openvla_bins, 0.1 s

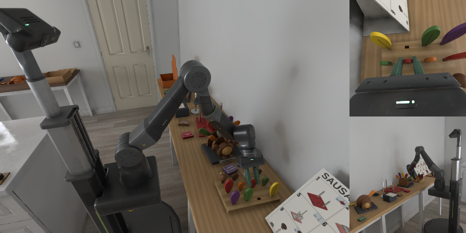R 354 295 768, 15 99 -6, -98 14 -12, 27. Base. Camera 744, -5 -84 -53

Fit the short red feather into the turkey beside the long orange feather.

128 127 128 128 128 128 0 128 128 128
